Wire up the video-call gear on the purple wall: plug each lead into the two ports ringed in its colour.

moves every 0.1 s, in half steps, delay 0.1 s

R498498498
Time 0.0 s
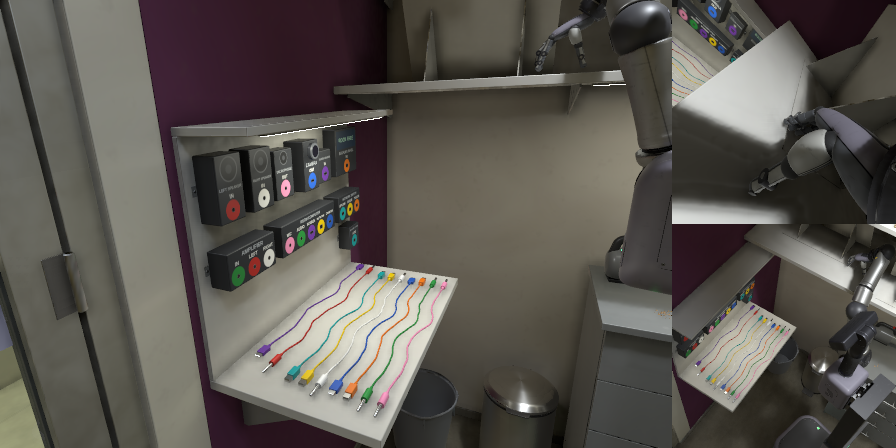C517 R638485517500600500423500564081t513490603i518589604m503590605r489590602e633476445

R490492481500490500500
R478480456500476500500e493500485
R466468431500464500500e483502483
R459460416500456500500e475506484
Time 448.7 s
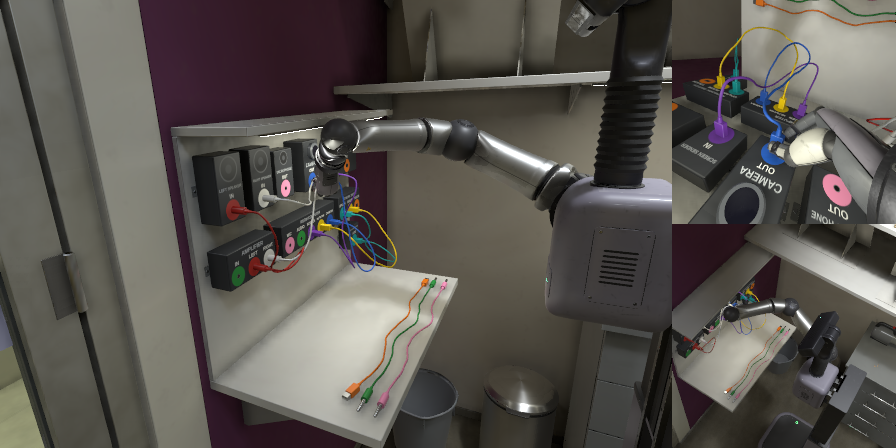C517 R486546489459510591511599494000t518536603i513552607m506538553r491536547e566525479

R492492503508500499500
R492492505502500500500
R492494505496500506500
hold
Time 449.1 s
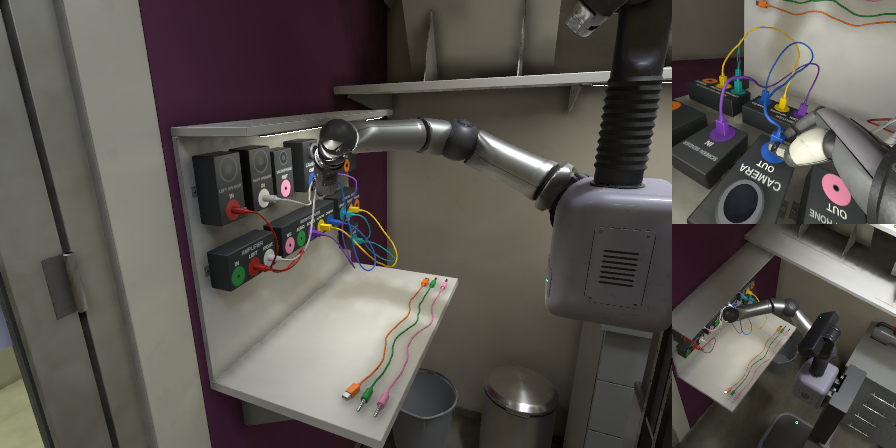C517 R486546489459509591512599496000t518536603i513552607m506538553r491536547e565525478

R491496507500500502500
hold
hold
R490498505
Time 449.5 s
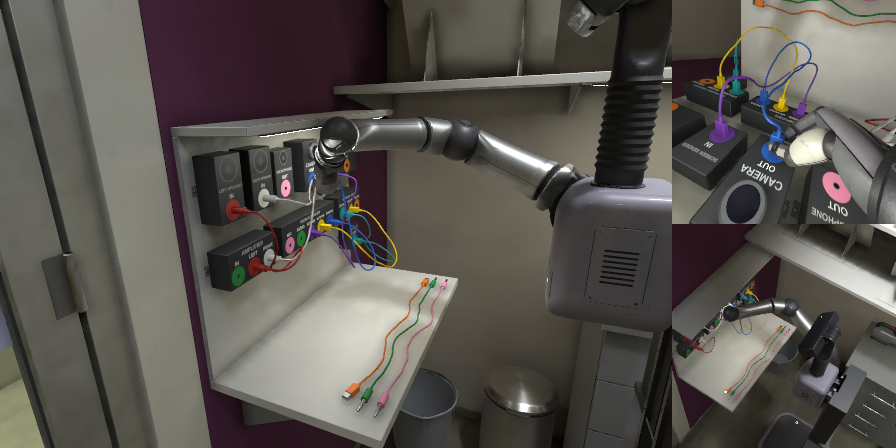C517 R486546489460511591511599493000t517536603i513552607m506538553r491536547e565525478

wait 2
R494498503
R496500504502496502500t498516493i504474489
R498500504500486502500t498515493e516506523
R500500504498472504500t498515494i504475490
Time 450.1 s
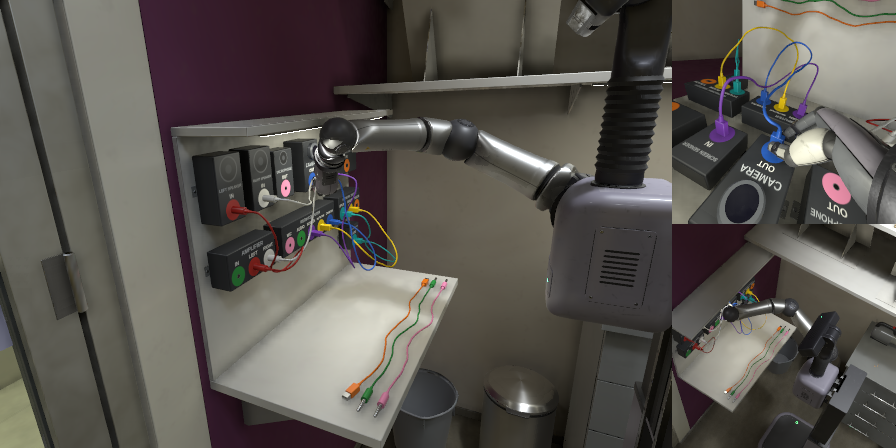C517 R486546489459510591511599494000t517536603i513552607m506538553r491536547e565525478

R500498504496462504500t498514494i504476490
R502498504496458504500
R498496504498468504500
Rt498514494i504477491
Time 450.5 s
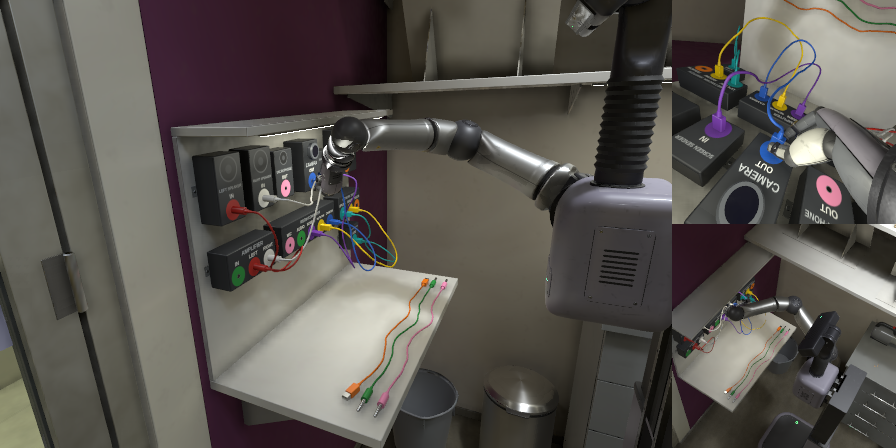C517 R487546489446511583511599494000t517535604i513551607m506538553r491536547e570526484

R494498501500490502500
hold
Ri503477491
hold
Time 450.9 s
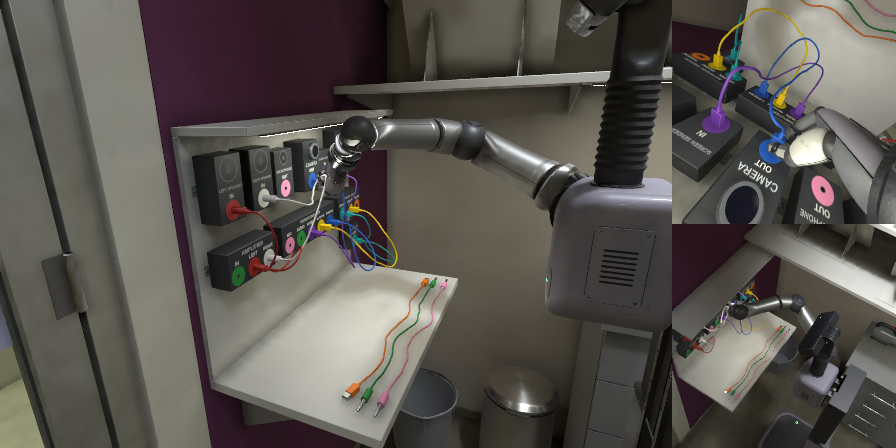C517 R487546489439511578511599494000t517535604i514551607m506538553r491536547e573526487

hold
R494498501500490502500
R496498502498480502500
R496496502498472502500
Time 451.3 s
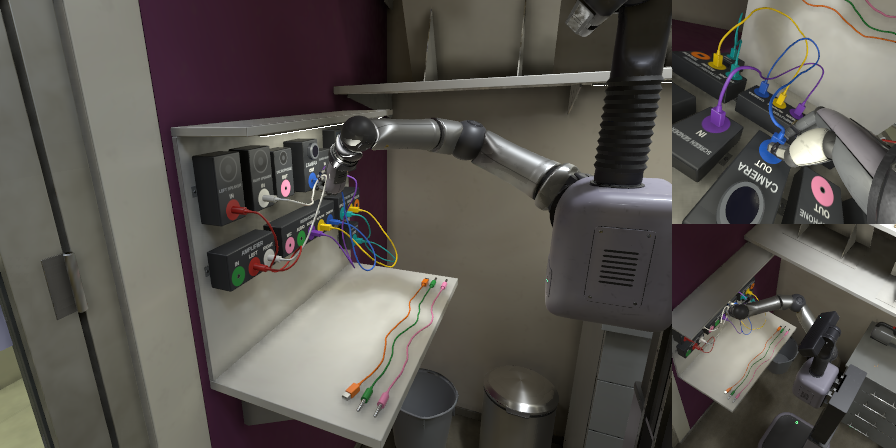C517 R487546489437511577511599494000t517535604i514551607m506538553r491536547e573526488

R496496504498470502500
R496496502498476502500
hold
R494498499
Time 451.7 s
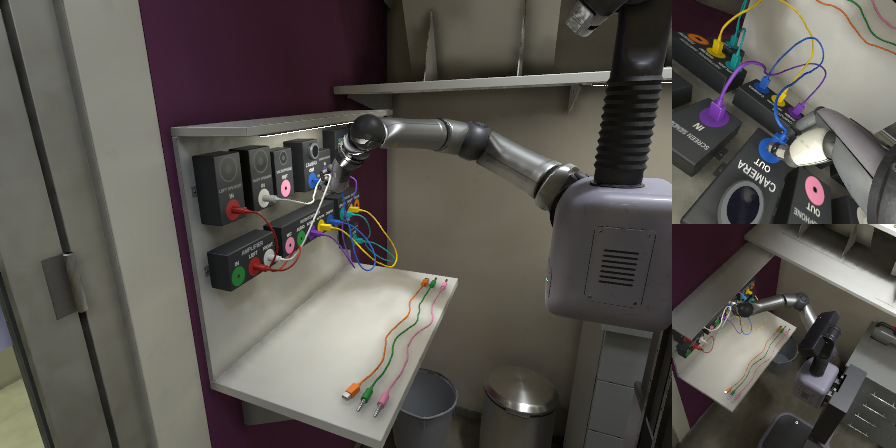C517 R487546490427512568511599494000t517535604i514551607m506538553r491536547e578527491

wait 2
R490498499t498517492i504474488
R488498501t500527485i506465480
R484496503t501528484i507464479
R481496506
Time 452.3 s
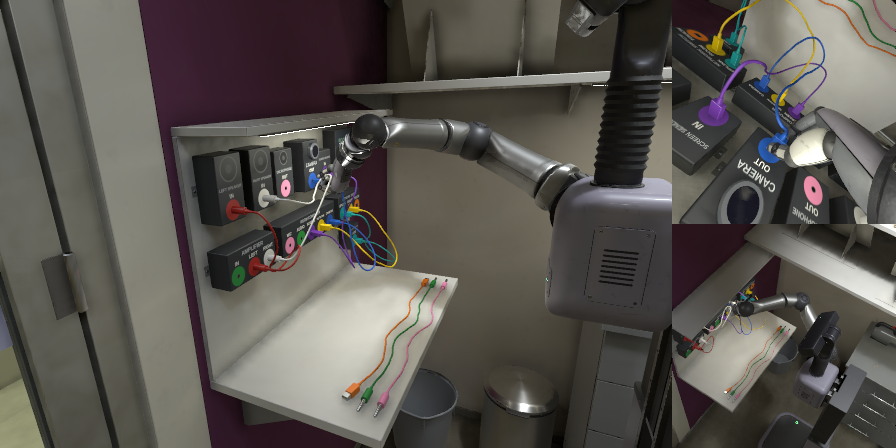C517 R487546489426512567511599494000t517535604i513551607m506538553r491536547e579527492

R479496506
R477498508
R477498508
hold
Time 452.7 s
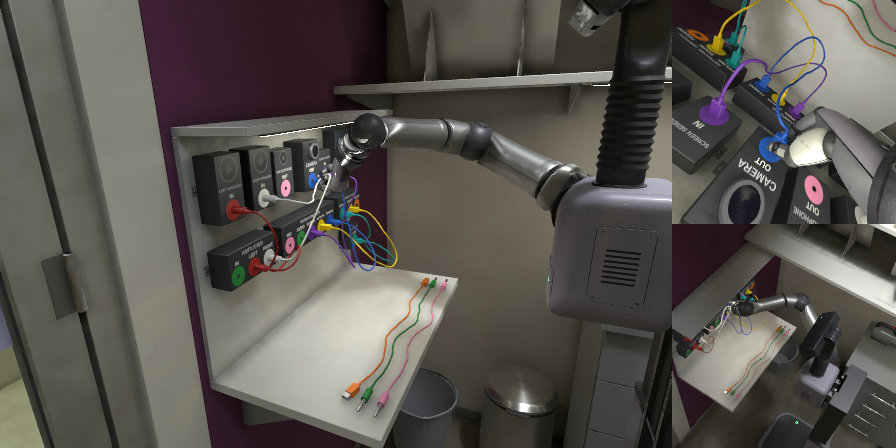C517 R487546490426512567511599494000t517537603i513552607m506538553r491536547e578527492

hold
hold
R477500506502498502500t500528483i508461476
R474500504504498500500t501530481i509459474
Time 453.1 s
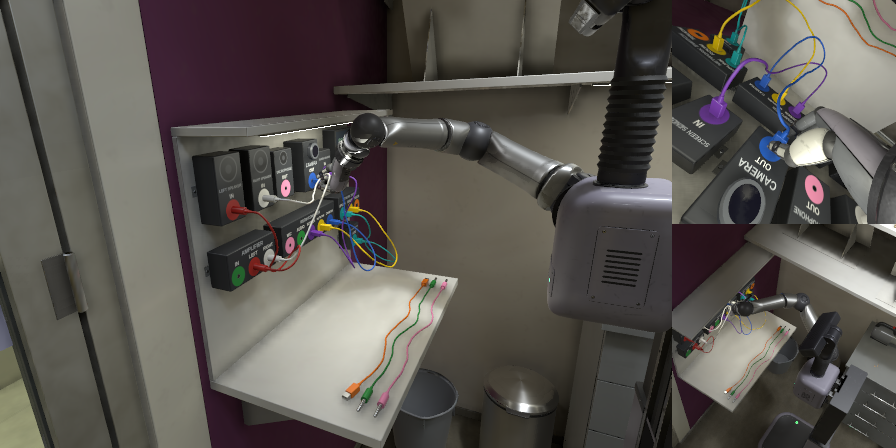C517 R486546490426512567511599494000t517537603i513552607m506538553r491536547e578527492

R473502506506498499500
R471504508
R473504510502498500500
R473502510
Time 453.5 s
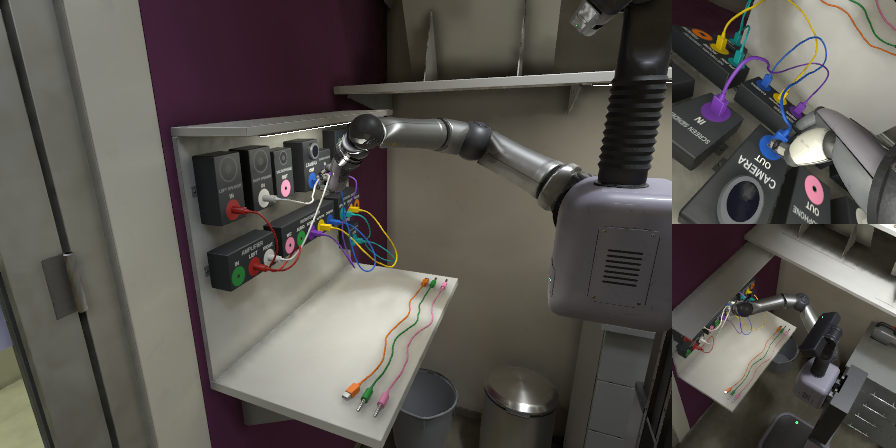C517 R486545490426511567513599497000t518539602i513554607m506538553r491536547e577527491

R473502512498498504500
hold
hold
hold
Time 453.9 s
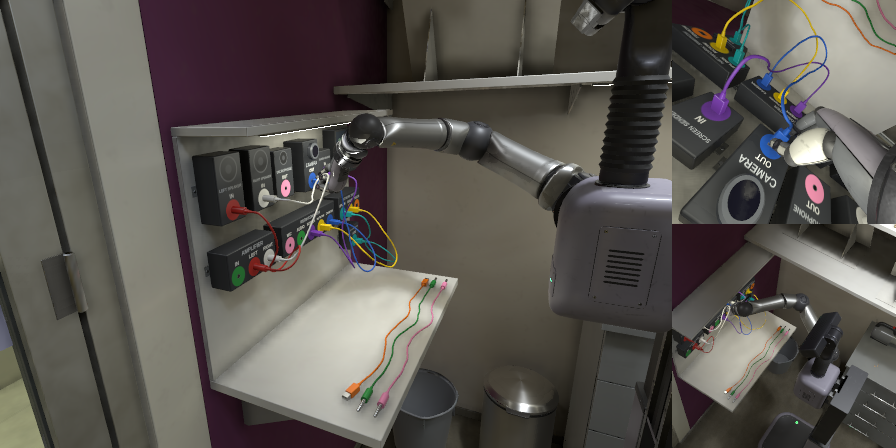C517 R485545490426511567512599496000t519540601i513555607m506538553r491536547e577527491

R481502506498498500500
R488502505498498498500
R488502503
hold
hold
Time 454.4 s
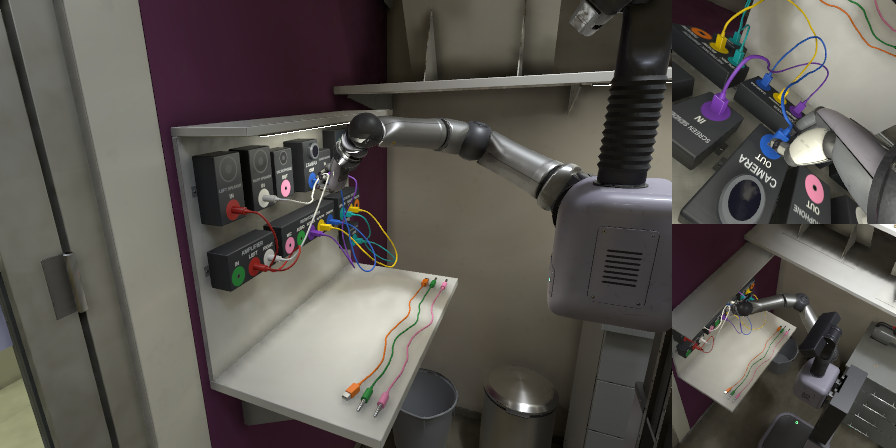C517 R486545490426512566513599496000t519540601i513554607m506538553r491536547e577527491

hold
R486496501496506496500t499525484i509458475
R484492497495510492500t499523487i508460478
R482490496497512490500t499521488i508462480
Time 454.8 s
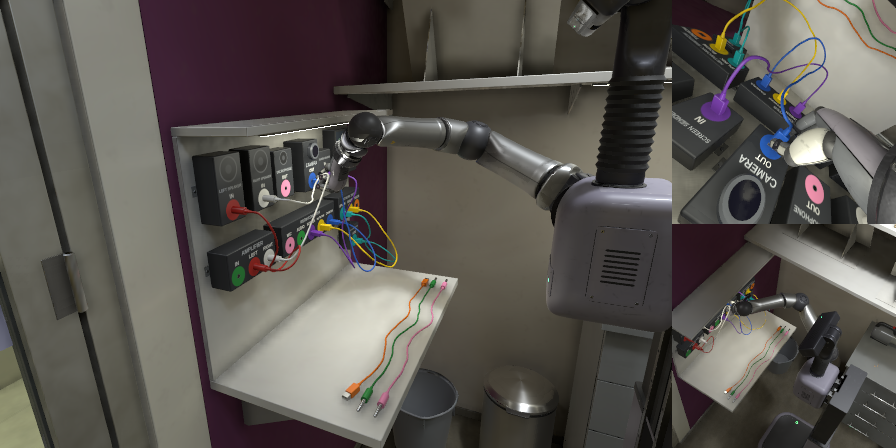C517 R486545490427514567514599495000t518540601i513554607m506538553r491536547e577527491

R482492496499510494500t498520489i507463481
R484494501t498519490i507464482
R486498503t498518491i507465483
R488500505
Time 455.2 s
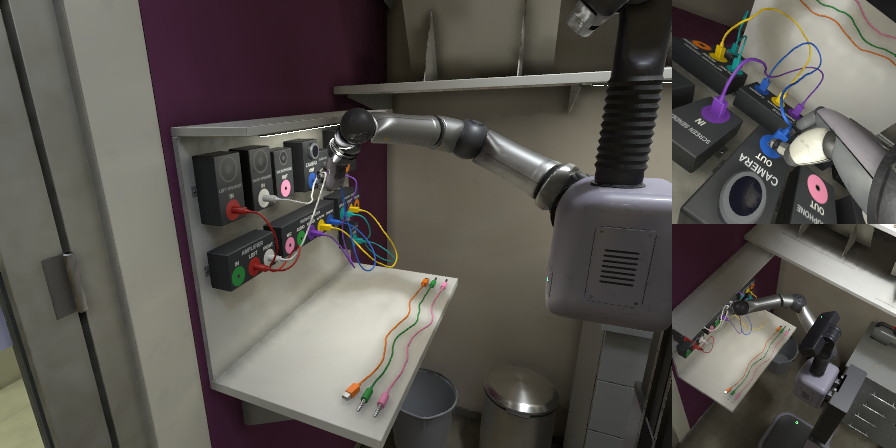C517 R485545489432518571518598493000t519540602i513554607m506538553r491536547e574525488

R487502507t498517491i507466484
Ri507466484
R487502507
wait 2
R490502505
R494502503
R496502502i506467485
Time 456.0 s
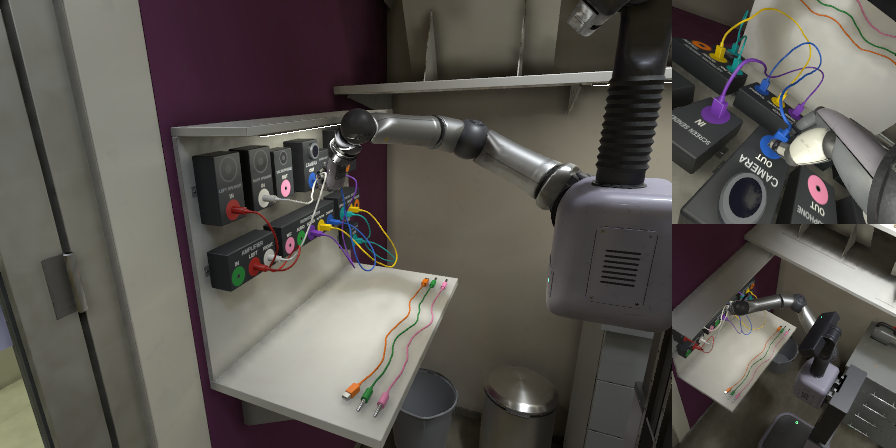C517 R485545490432517571518598493000t518539602i512554607m506538553r491536547e574526488

hold
hold
R494500503
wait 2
R494502503502500498500t497516493i505470487
R494502503506500497500t496512495i504473490
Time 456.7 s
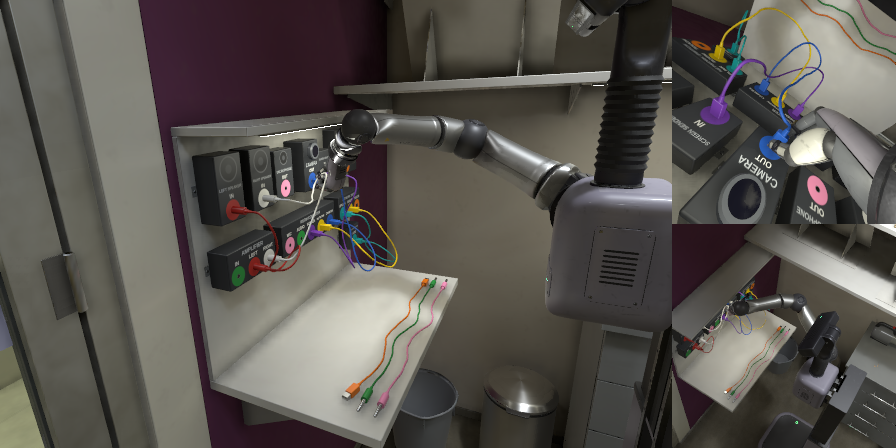C517 R486545489432517571518598493000t518538602i513553607m506538553r491536547e575526488

R494504503510500495500t497509496i504476491
R494504503510498495500t496508497i503479493
R494504503508498497500t496508497i503480493
Rt496507498i503482494
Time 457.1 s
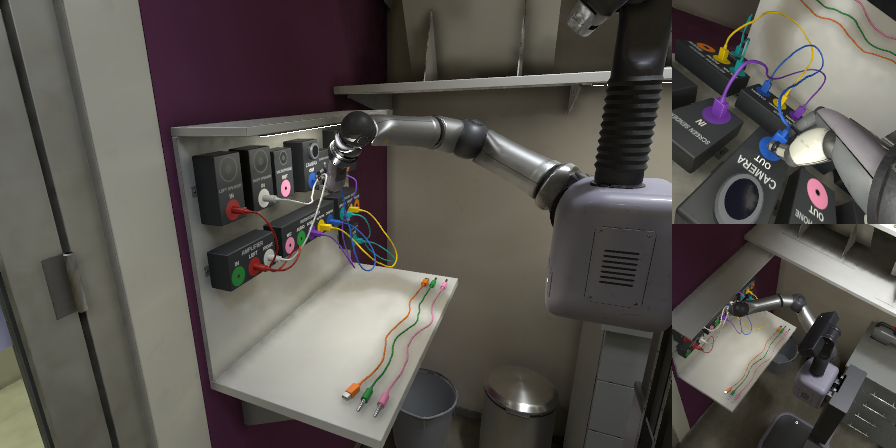C517 R486546490432516571520598497000t518536603i513552607m506538553r491536547e574525488

Ri503483494
Rt496507498i503484495
hold
Ri502485495
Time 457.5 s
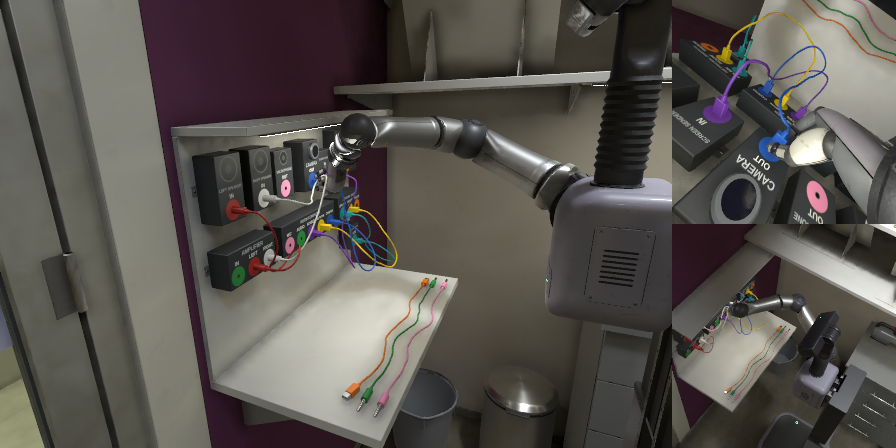C517 R486546490432515571521598499000t517534604i513551607m506538553r491536547e574525488

Rt497508497
R496498502502500500500t497509497i503484495
R496500506506500499500t497510496i503483494
R495500508510500495500
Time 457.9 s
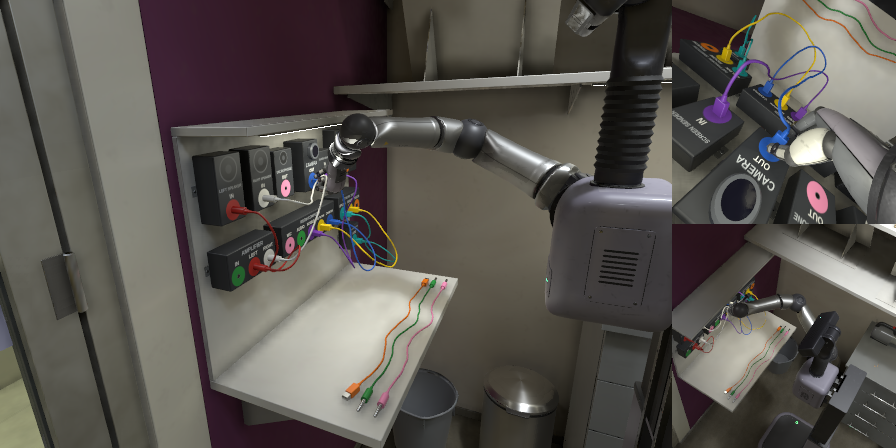C517 R486546490432515571521598499000t517534604i513551607m506538553r491536547e574525488

R496502506
R492504501
R490502497500500500500
R490498497496500504500
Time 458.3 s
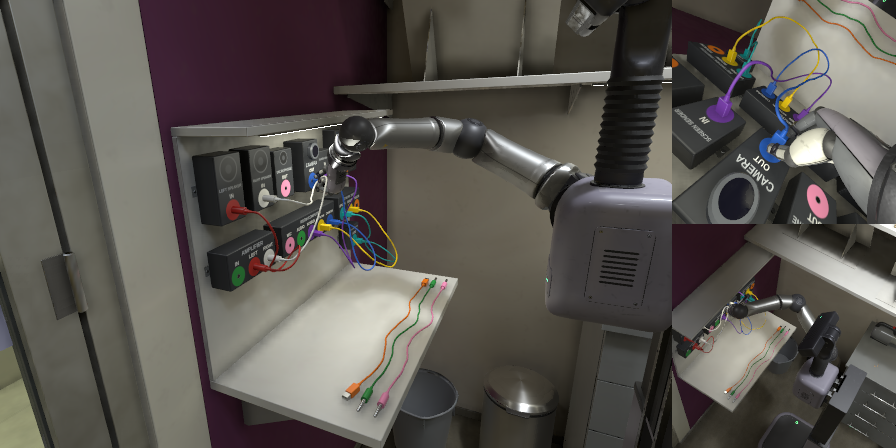C517 R486546490432514572523597503000t517534604i513550606m506538553r491536547e573525487

R490494499
R492492503
R494494505500500500500
R494498505
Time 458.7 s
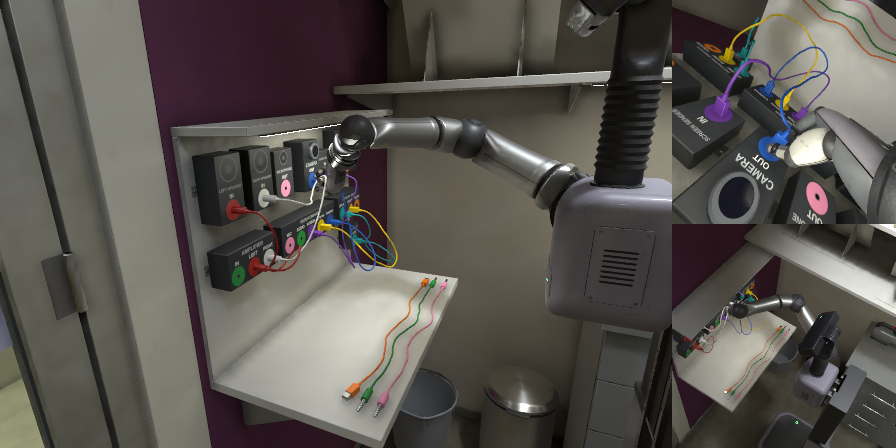C517 R485546490432514572522598501000t517534604i513551607m506538553r491536547e573525487

R494500505
R494500505502500500500
hold
hold
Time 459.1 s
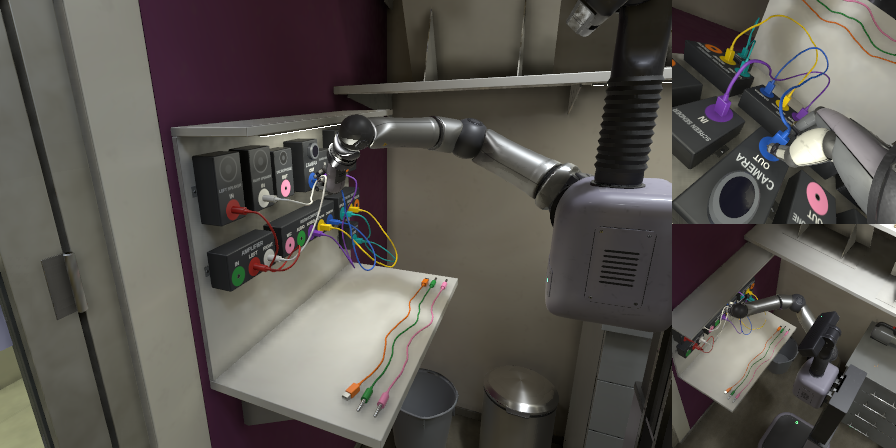C517 R485546490432514572522597502000t517534604i513551607m506538553r491536547e573525487

R494500505503496494500t498513495i504480493
R491500507503492490500t499522489i506471486m500499501r500500501
R489500509503492490500t500529484i504465480
R487498513
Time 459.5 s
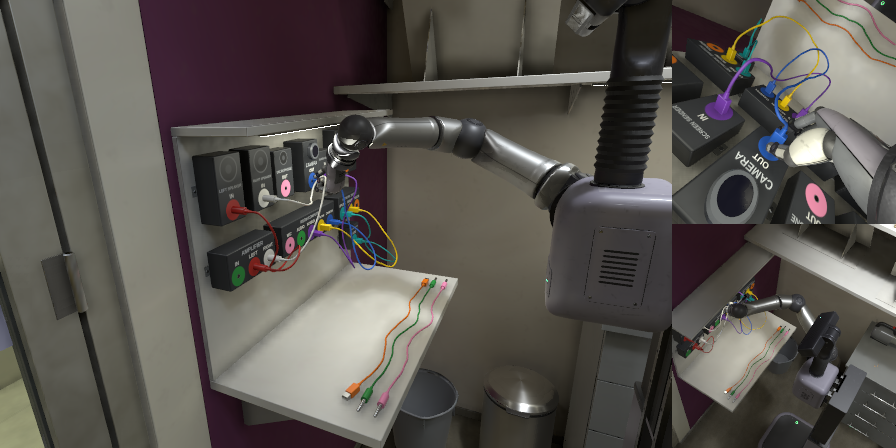C517 R485546490431516570525597503000t518535604i518551607m506538553r491536547e573525487

R481502512i505464479m500500499
R475502510r500500499
hold
hold
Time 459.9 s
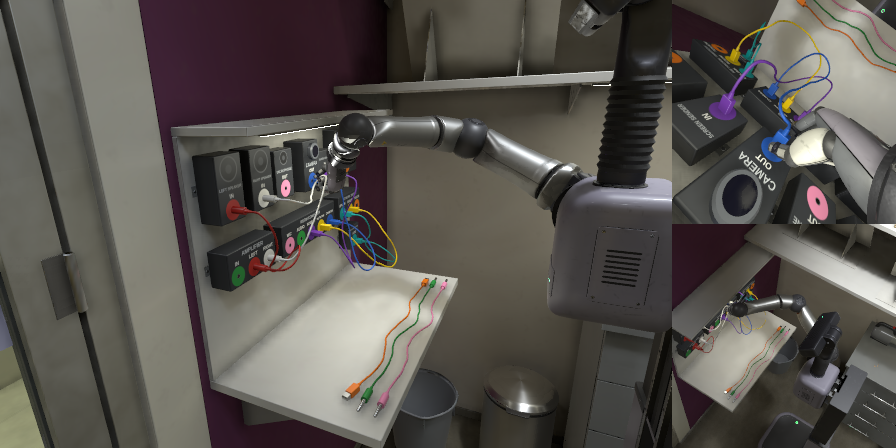C517 R485546491430517570527596504000t517536603i513551607m506537553r491536547e573525486

hold
hold
R477504508498500502500
R475504506
hold
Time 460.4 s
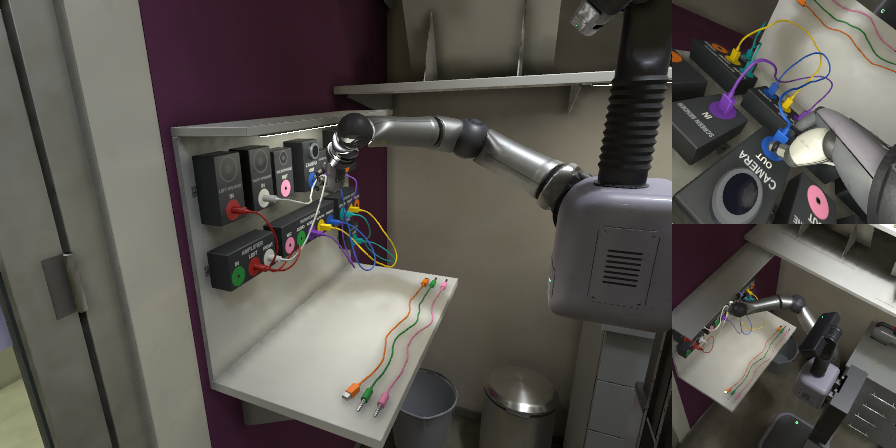C517 R485546491430517570527596503000t517536603i513551607m506537553r491536546e572525486

R473504506498498502500
hold
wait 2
R482502504
R488502503
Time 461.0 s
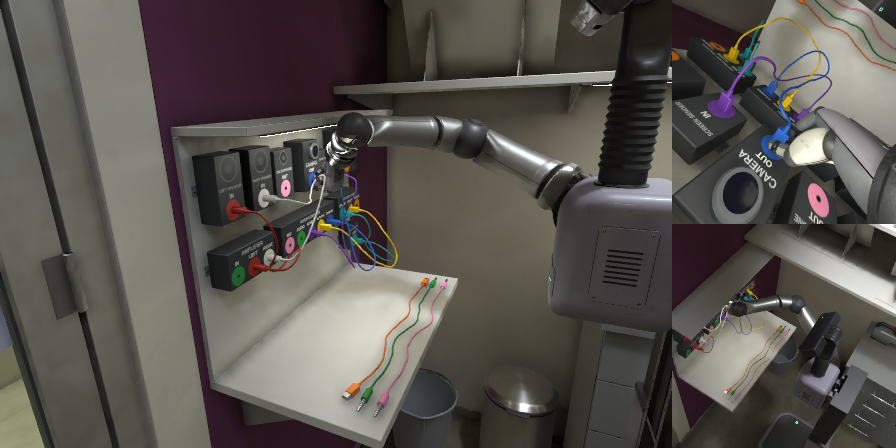C517 R484546490430517570526596502000t519537603i513551607m506537553r491536546e572525486

R492502501
R494502499
R494502499
hold
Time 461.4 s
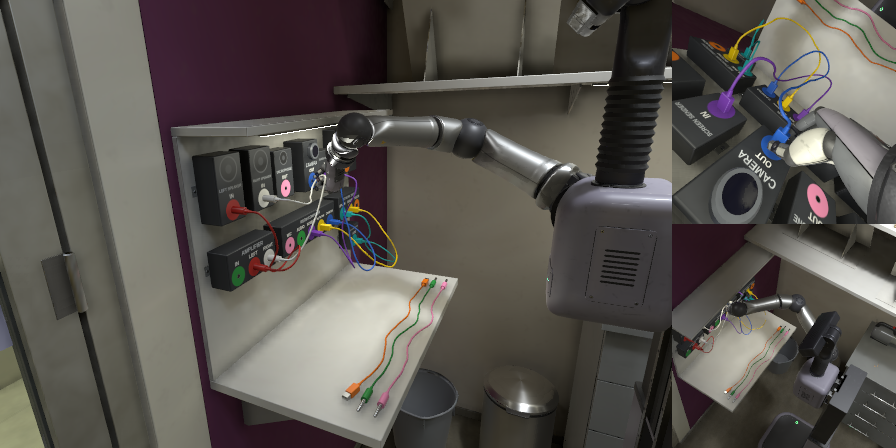C517 R485546490430517569526596503000t519536603i513551607m506537553r491536546e573525486

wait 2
Rt498524487i507467482
R494502499t497519491i505472487
Rt497515493i505476489
Rt496513495i504478491
Rt496511496i504480493
Rt496510497i503482494
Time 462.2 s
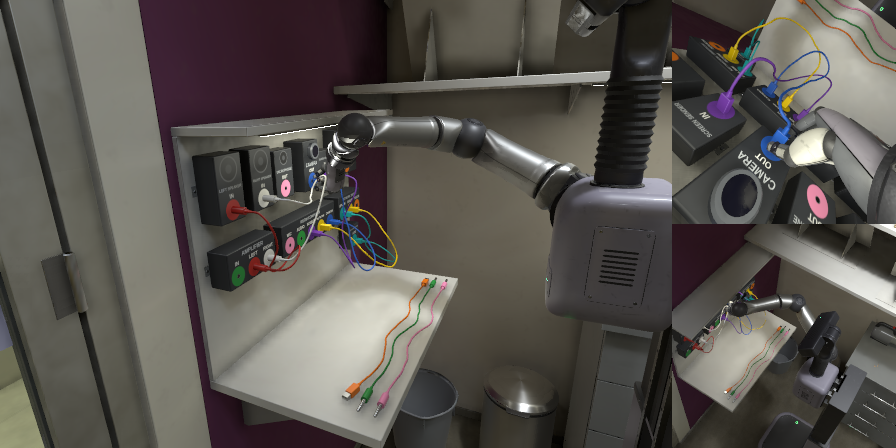C517 R485546490430517569526597503000t518535604i513550607m506537553r491536546e573525487

Rt496510497i500483494
Rt494510497i494484494
hold
Rt497509497i502485495
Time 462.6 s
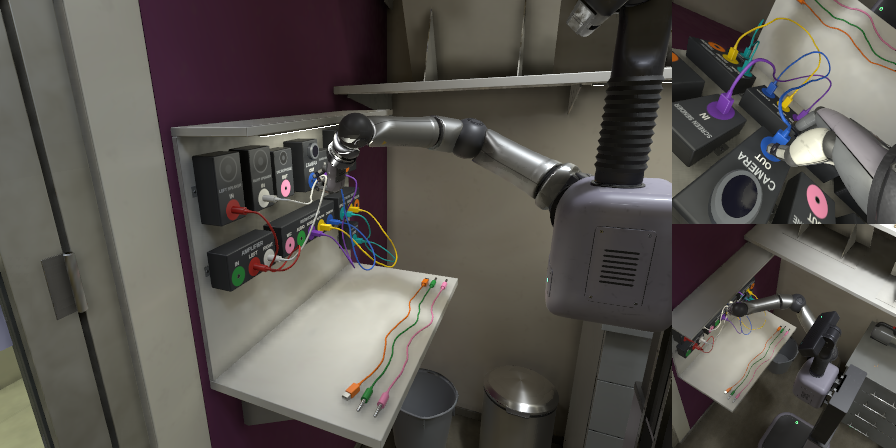C517 R485546490430517569526597502000t516533604i513550607m506537553r491536546e573525487

hold
Rt498511496i503483494
R492504499t498513495i502481493
R494506499
R496508498t497507497i502487495m500500502r500499503
R498510498t497497499i501498498m500499503r500499505
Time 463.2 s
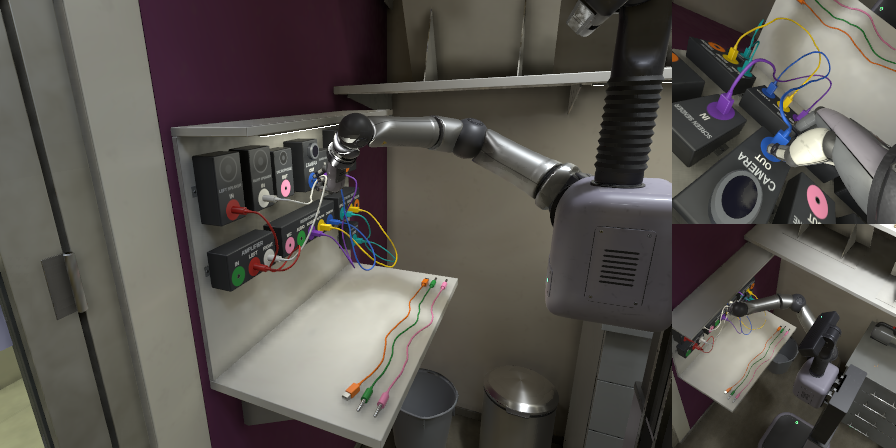C517 R485546490430517569526597502000t517533604i513550607m506537553r491536546e573525487

Rt496491500i500505499m500500506r500498508
R503508494t496491500i499507499m500499505
R526506482t495492500i499507499r500499506
R547506472t495493500i499503500m500500502r501500504
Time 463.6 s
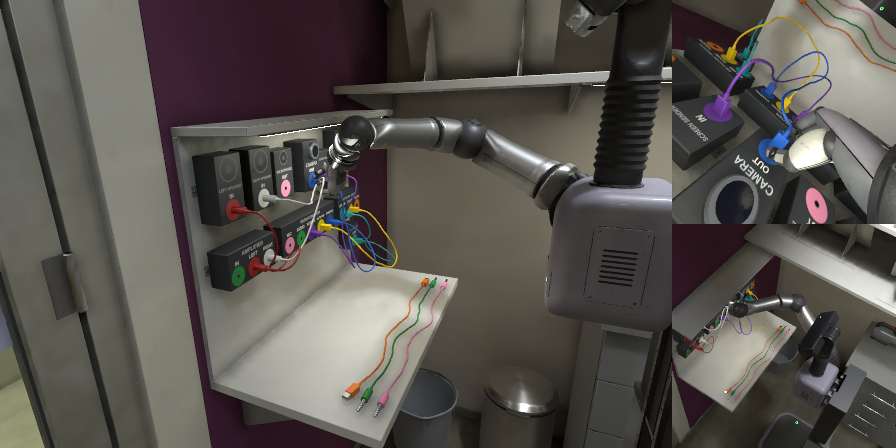C517 R485548490430517569526597502005t516527604i513552605m506537558r491534554e574525487

R546502474t498497500m500500502
Rt500501500r500500499
R517498491i500499500m499500502
Rt501505500i501495500m499500502
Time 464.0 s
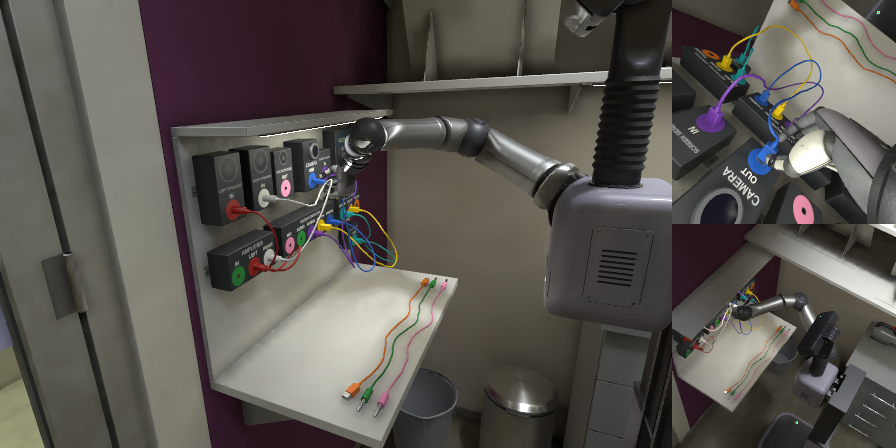C517 R491548487430517569526597503012t512522604i512556605m506536560r492534557e577525490

hold
Rt501504500i501495500
Rt500504500i500497500
Rt501500500i499499500
